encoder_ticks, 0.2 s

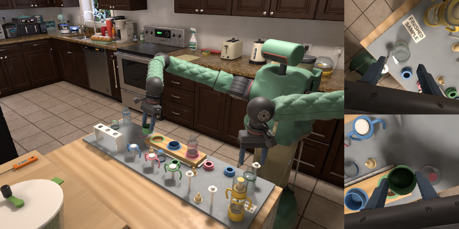R joints 128 63 -119 109 95 -80 53, 760 -416 110, 26 -5 -97, -18 -98 0, 55. L joints 125 36 -114 98 -63 84 -86, 779 138 162, 0 0 -100, 63 -77 0, 65. Torso joints 484. Base. Camera 1521 376 721, -69 -57 -45, -63 78 -1
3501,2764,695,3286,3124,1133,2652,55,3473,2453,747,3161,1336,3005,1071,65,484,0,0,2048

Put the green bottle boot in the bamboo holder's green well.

3497,2749,699,3318,3124,1139,2696,47,3473,2453,747,3162,1336,3005,1072,65,484,0,0,2048
